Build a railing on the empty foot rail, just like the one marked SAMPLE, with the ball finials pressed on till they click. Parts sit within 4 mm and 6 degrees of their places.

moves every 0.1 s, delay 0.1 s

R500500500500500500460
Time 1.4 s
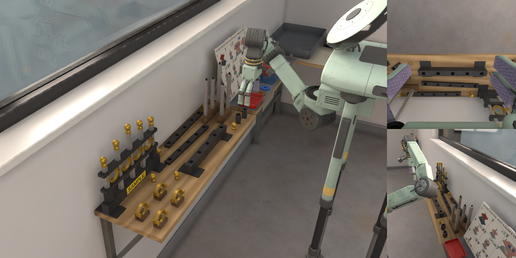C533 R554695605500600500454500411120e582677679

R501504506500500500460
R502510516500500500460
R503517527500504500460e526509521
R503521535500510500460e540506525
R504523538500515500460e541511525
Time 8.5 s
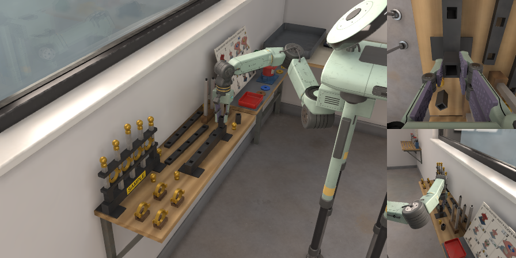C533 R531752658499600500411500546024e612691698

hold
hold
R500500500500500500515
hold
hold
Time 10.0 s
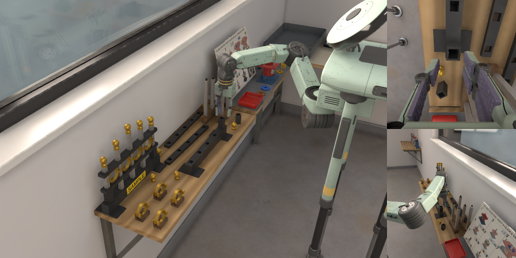C533 R535743662499600500408499539039e618689698

R525505527500482499500
R527513530500482500500e535517506
R528519533500481500500e537519505
R526521533501482500500
R523521531501483499500
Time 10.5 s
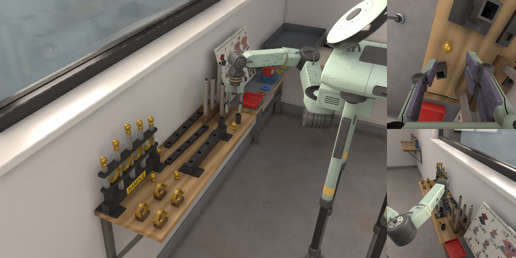C533 R548750679499600500400499507046e636698701

R517517525500488499500
R511512519500493500500
R506507511501497500500
R503503504
hold
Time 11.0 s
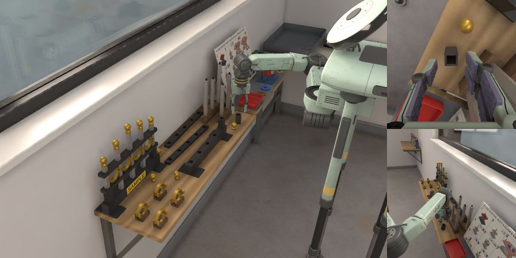C533 R554755687499600500400499494046e643703702

R500500500500500500500
hold
R499504500
R499511500
R499517500499500499500
R500518500
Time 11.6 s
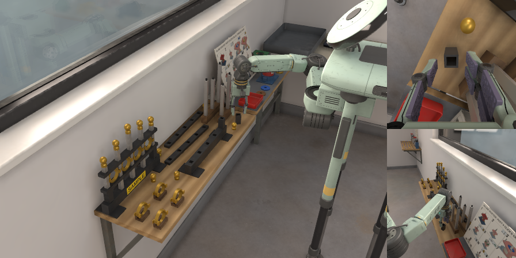C533 R553760687500600499400500494046e642705702

R500515500
R500512500
R500507500
hold
hold
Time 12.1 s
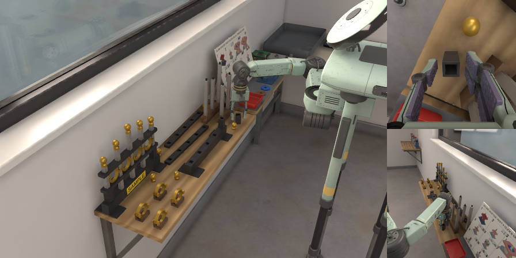C533 R553765687500600499400500494046e642708703

R500500500501500500460
R500500500500500500460
R500500500500500500460
R500500500500500500460
hold
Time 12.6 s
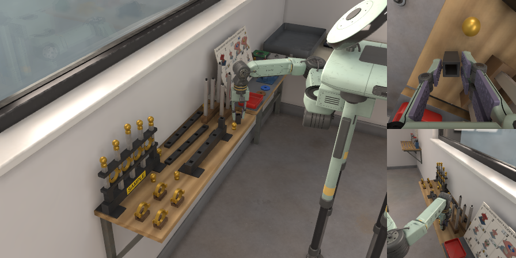C533 R553765687500600500400500494025e642708702

hold
hold
hold
hold
hold
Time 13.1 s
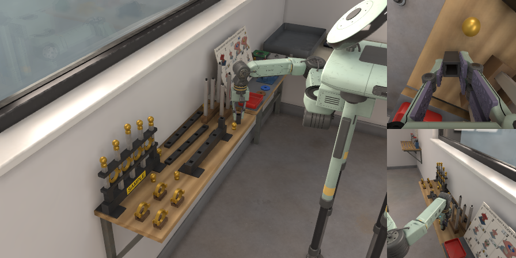C533 R553765687500600500400500494024e642708703

R500489498
R499477494
R495467484
R491464472500502500500
R488466462500505500500
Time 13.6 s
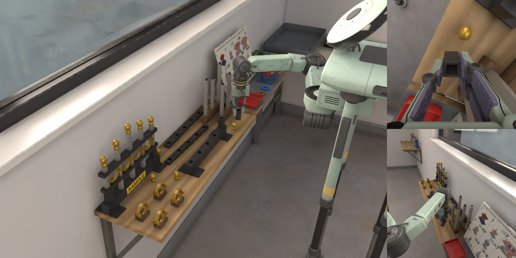C533 R551750678500600500400500496024e639701702

R486473456500507500500
R483481452499508500500
R480486450499509500500
R477491450499509500500
R475495451500508500500
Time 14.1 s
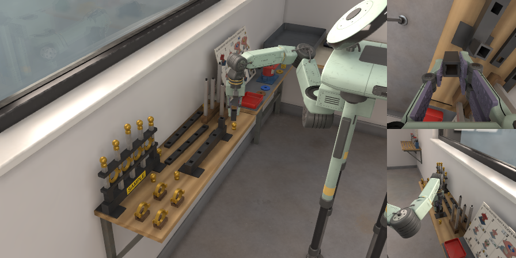C533 R542742656500600500400500510024e621689699

R472499452499508500500e448500493
R470501453499508500500e446505491
R469503455499508501500
R468503455500508501500e448501482
R467504456500508501500e446509480
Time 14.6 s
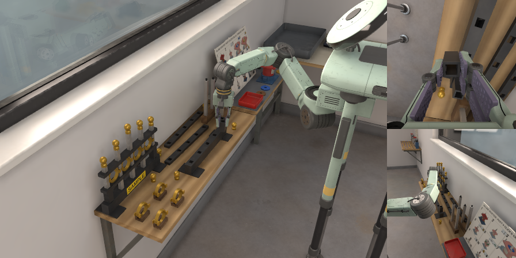C533 R527743631501600500403501524024e594688692

R466505456500508501500e448507476
R466505457500508501500
R466505458500508501500
R466505458500508501500
R466506457499507501500
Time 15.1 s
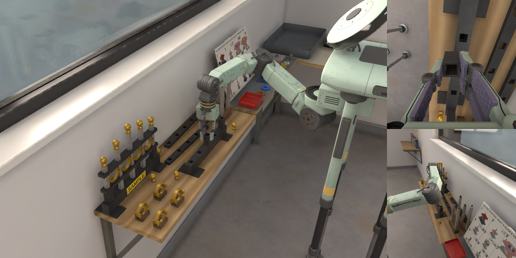C533 R510746608501600500408501538024e569689676

R467505459499507501500
R470505464500506501500
R477503473
R485502482500501501500
R493501492
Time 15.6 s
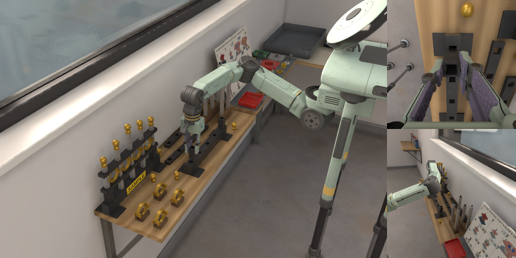C533 R497748590501600500411500546024e555690659

R497501498
hold
hold
R501504501
R501509501
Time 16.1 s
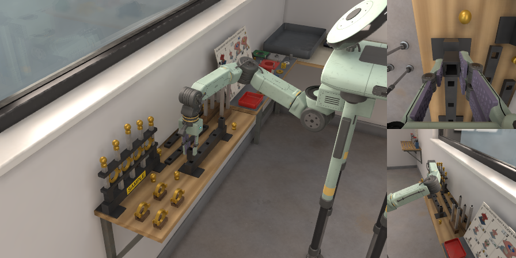C533 R496749590500600500411500546024e554691659

R501511501
R500508501
R500504500
R500501500
hold
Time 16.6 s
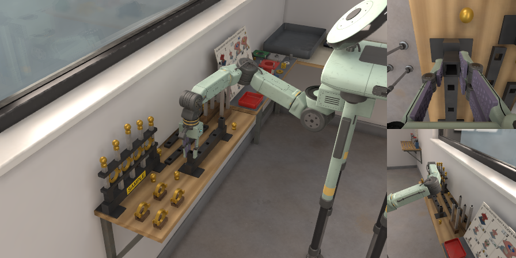C533 R496752590500600500411500546024e554692660

hold
R500500500500500500515
hold
hold
hold
hold
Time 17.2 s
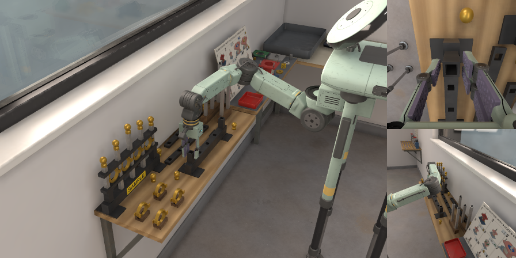C533 R496752590500600500411500546039e554692660

hold
R500496500
R501488501
R503481505
R506478512
R511476523
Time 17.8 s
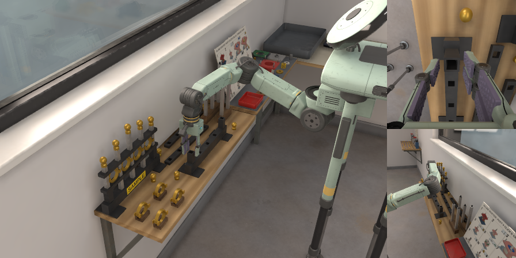C533 R497747592500600500411500546039e556689661

R516475535
R518476542
R518479546
R518482549500500499497
R517484550
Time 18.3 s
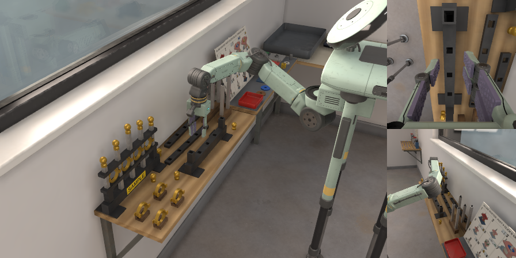C533 R505734612499600500411500546039e572684676

R517485550
R516485549
R517485550
R518485550
R518486550
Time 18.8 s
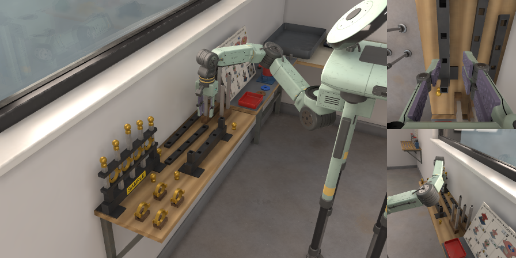C533 R514726638500600499411500546036e589684688

R517486550
R517486550
R518487550501499500500
R518488549
R518488551
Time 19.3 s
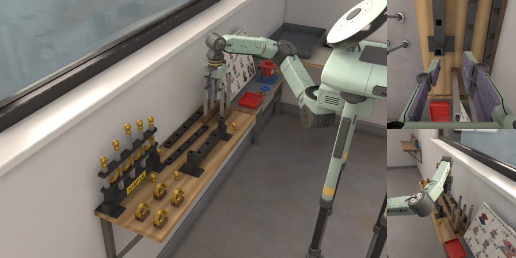C533 R523719664500600500411500545036e605685695

R518490549
R518493546
R516495538
R513497527
R508499514
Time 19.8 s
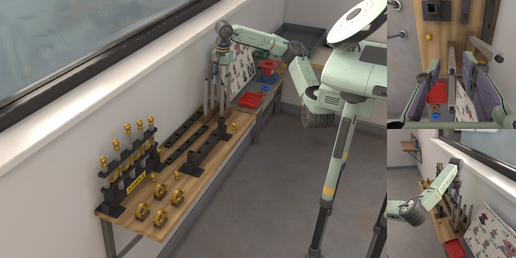C533 R532715688500600499411500545036e616687698

R503500506
R500500501
hold
hold
R500511500
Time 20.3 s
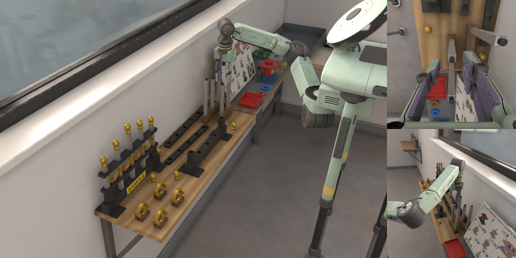C533 R533715690500600500411500545036e617687698

R499523500
R499530500e508503502
R500529500e509497500
R501521500
R500515500500500500500
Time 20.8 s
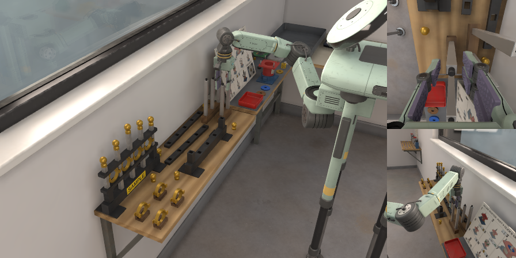C533 R533728690500600500411500545036e620689699

hold
R500502500
hold
R500500500500500500464
R500500500
hold
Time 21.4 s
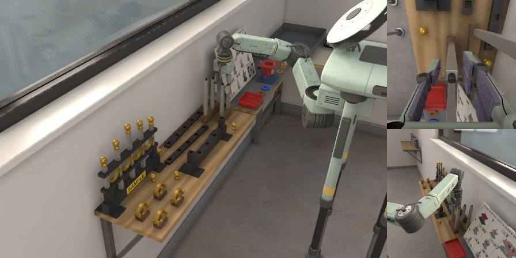C533 R533729690500600500411500545031e620690699

hold
hold
hold
hold
hold
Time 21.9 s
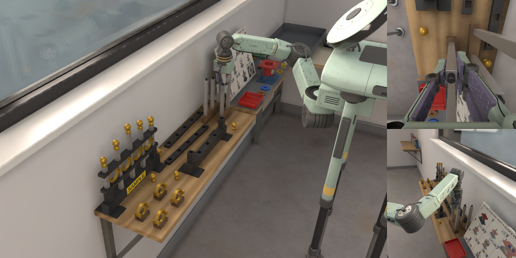C533 R533729690500600500411500545015e620690699

hold
hold
R500490500
R500478500
R500467500
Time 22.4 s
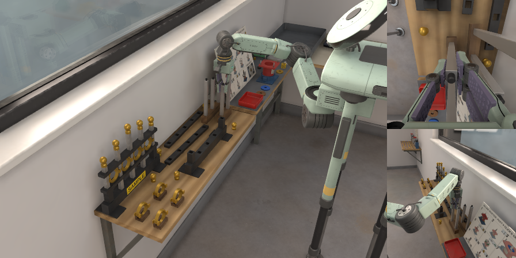C533 R533727690500600500411500545015e619688698

R500461497
R499459489
R498462477
R498470463
R497477453500501500500
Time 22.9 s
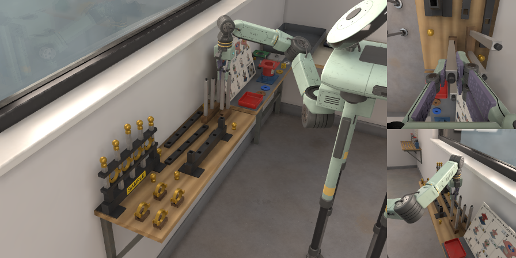C533 R532707684500600500411500545015e615678693

R497484449
R497489451
R498494462
R498497475
R499498488
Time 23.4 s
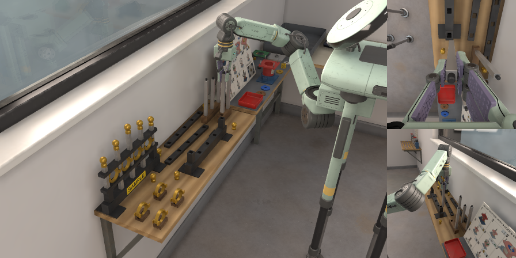C533 R531700659500600501411500546015e610672689

hold
R500500500
hold
hold
hold
R499507499
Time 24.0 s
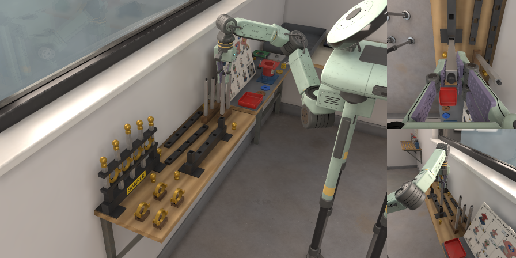C533 R531700658500600500411500546015e610672688

R499514497
R499517498
R500515499
R500518500
R500524500
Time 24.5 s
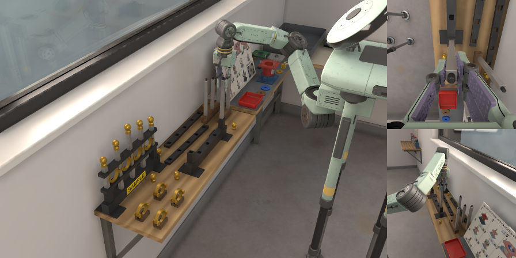C533 R531709658500600500411500546015e610675691

R500531500e503510506
R500535500e503511506
R500534500
R500529500
R500519499
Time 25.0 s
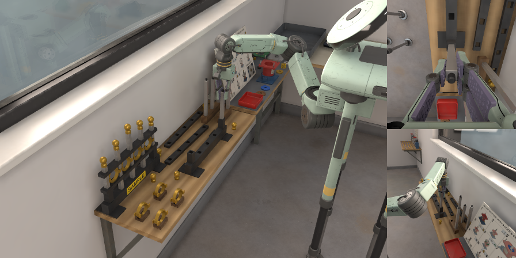C533 R531725658500600500411500546015e612681694

R500511499
R500505500
hold
R500501500
hold
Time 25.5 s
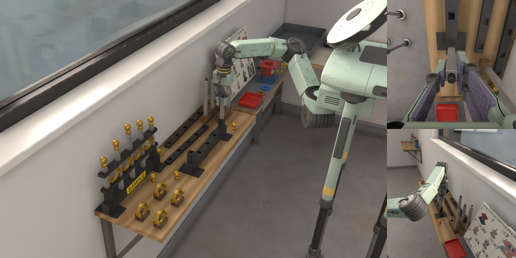C533 R531728658500600500411500546015e612682695

R500501500500500499517
hold
R500501500
hold
hold
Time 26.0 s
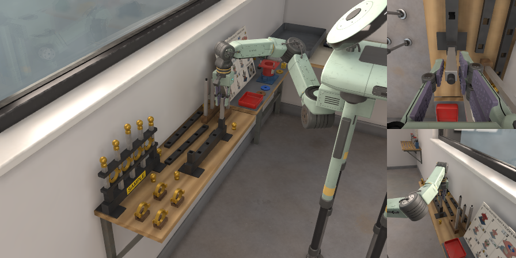C533 R531728657501600501411501546032e611682695

hold
R500498500
R500490501
R501481502
R504476508
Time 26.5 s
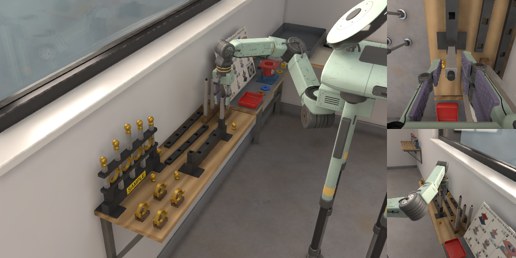C533 R531724658501600500411501546032e611681694

R507477516
R506478529
R503480540500500500504
R498485549
R494490555500500500500
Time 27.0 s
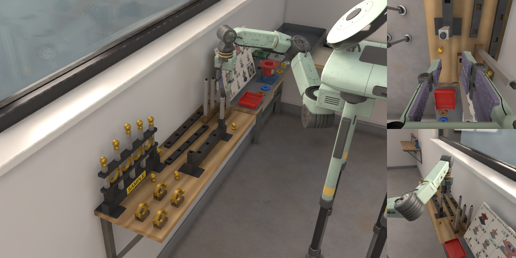C533 R532713677501600500411501546036e616680694

R489496554
R485498554
R482503551
R481506545
R483508535501499501500
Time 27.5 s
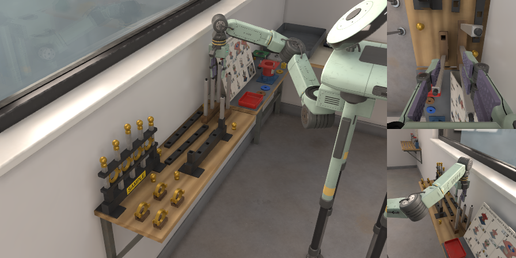C533 R525713701501600499411501546036e609683695

R489507522
R495503510
R497501503
R499500500501500500500
hold
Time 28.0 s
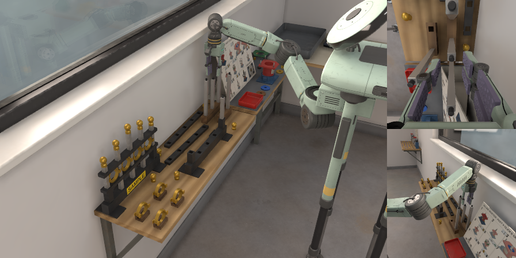C533 R522715707500600500411500545036e605685694

R500502499
R499511498
R498521498
R499527499
R500528499
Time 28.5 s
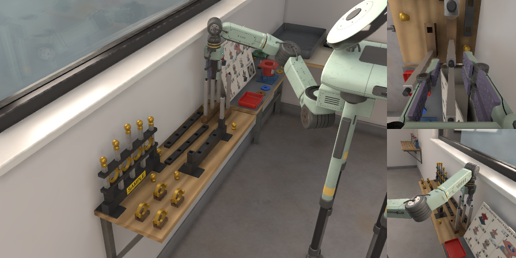C533 R521724707500600500411500545036e607688696

R500522500
R500514500
R500507500
hold
hold
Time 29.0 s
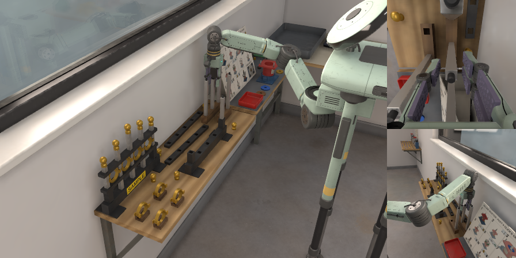C533 R521729707500600500411500545036e608691698

R500500500500500500464
hold
hold
hold
hold
hold
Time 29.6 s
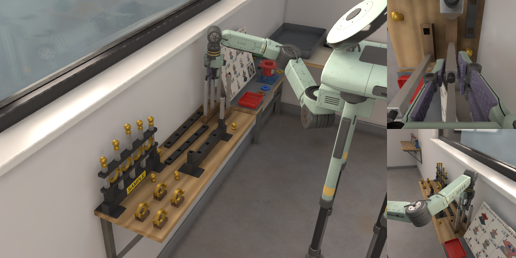C533 R521729707500600500411500545016e608691698

hold
hold
hold
hold
R500489500
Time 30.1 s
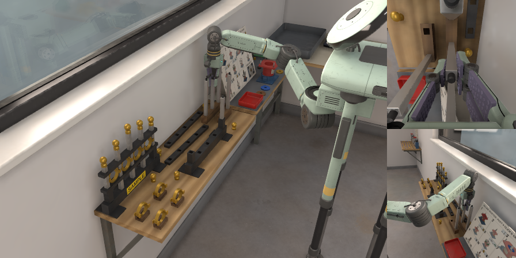C533 R521729707500600500411500545015e608691698

R500477500
R500469499
R500468498
R501469490
R501471478
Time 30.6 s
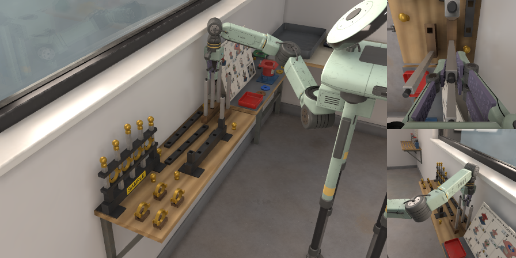C533 R521716706500600500411500545015e606685694

R500475463
R499479450
R496486445
R491491444
R487494444
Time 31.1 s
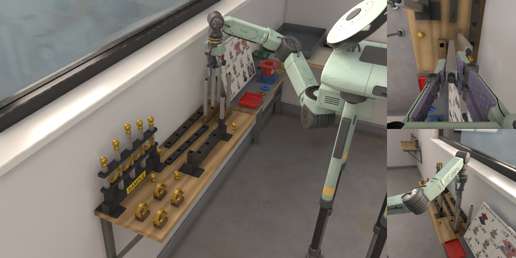C533 R520705680500600501411500545015e603677690

R485496443
R484497444e479488485
R484497444e477488483
R484497443e471497484
R484497444e467505485
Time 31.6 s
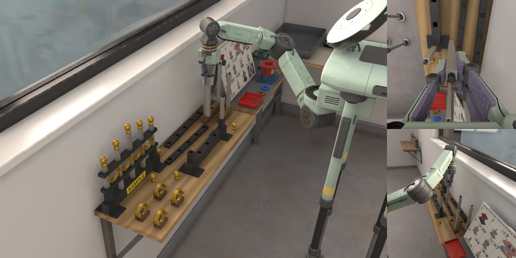C533 R513703653501600501411500545015e591673682

R484498444e467502481
R484497445500501500500
R484497445
R484497444e467501472
R484498445e465507471
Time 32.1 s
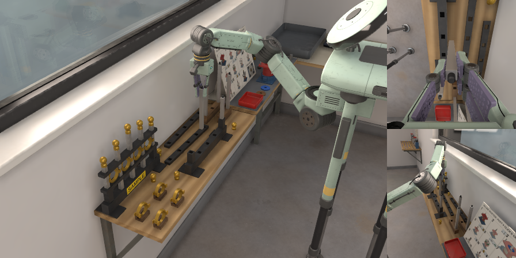C533 R505702623501600501411500546015e573672668

R484498445e468504467
R485498446
R486497449
R489498461
R493498474
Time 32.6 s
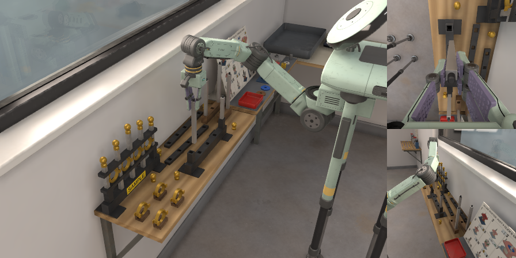C533 R497701595501600501411501546015e559672649

R497499489
hold
hold
hold
hold
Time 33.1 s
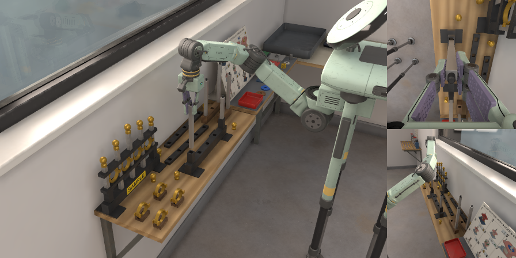C533 R496700591500600500411500546015e558672647

R499507498
R499514497500500501500
R499516498
R499515500
R500519500
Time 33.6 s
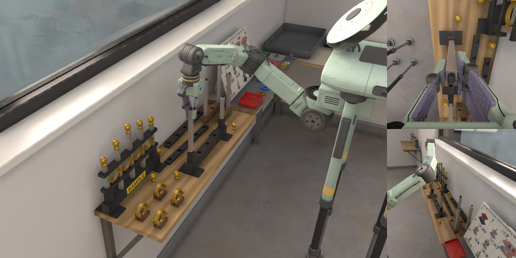C533 R496707590500600500411499546015e558675649

R500525499
R500532500
R500535500
R500533500
R500527500
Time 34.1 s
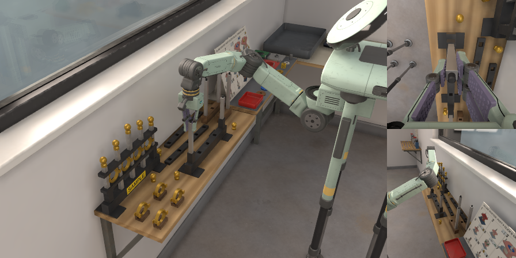C533 R496723590500600501411499546015e556681654

R500519500
R500511500
R500505500
hold
hold
R500501500500500500517
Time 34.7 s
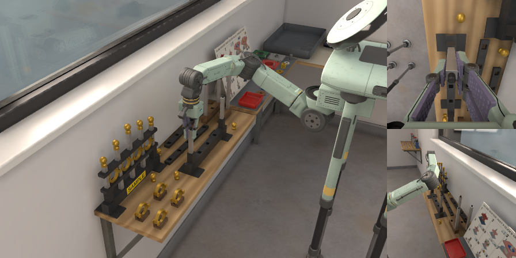C533 R496728590500600500411499546015e556684656

hold
hold
hold
hold
hold
